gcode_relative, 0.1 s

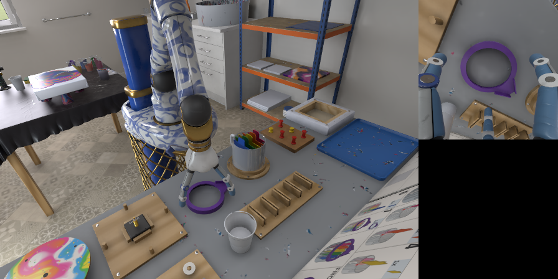R 458 -142 53, 0 0 -100, -6 100 0, 142, tips 0 -83 146, 71 41 146, -71 41 146. Camera 887 -426 570, -66 49 -56, 63 77 -7

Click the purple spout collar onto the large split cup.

G91 G1 X-0.2 Y0.7 Z-8.0 A0.0 B0.0 C0.5 S133.2
M100 (thumb) 0.0 5.0 0.0
M100 (index) -5.0 -3.0 0.0
M100 (middle) 5.0 -3.0 0.0
